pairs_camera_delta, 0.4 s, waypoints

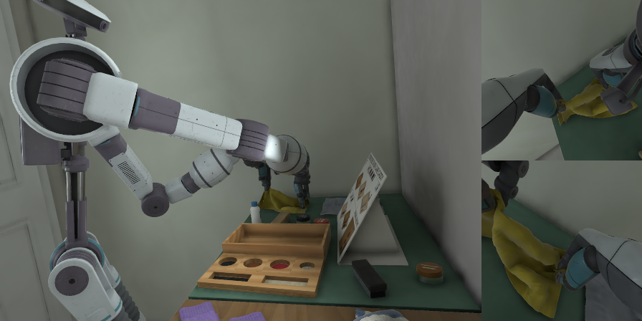R 290 201 1501, 14 98 14, 34 -18 92, 0, tips 22 40 151, 26 63 151, 9 55 82. L 117 127 1511, 18 97 13, -40 19 -89, 0, tips 22 -63 151, 23 -84 154, 9 -56 79. Base. Camera 475, -13 -98 -15

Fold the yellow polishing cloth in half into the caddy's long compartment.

R: position x=+2 y=-24 z=-5 rotation rx=+0.0 ry=-0.6 rz=+0.0 thumb thumb_x=+0 thumb_y=+7 thumb_z=-1 index index_x=+0 index_y=-4 index_z=+0 middle middle_x=+0 middle_y=+1 middle_z=-4 | L: position x=-2 y=-6 z=-1 rotation rx=-0.1 ry=-1.3 rz=+0.3 grip=+1 thumb thumb_x=+0 thumb_y=-5 thumb_z=-2 index index_x=+1 index_y=+6 index_z=-1 middle middle_x=+0 middle_y=+0 middle_z=+0 | base forward=+0 left=+0 turn_left=+0.0
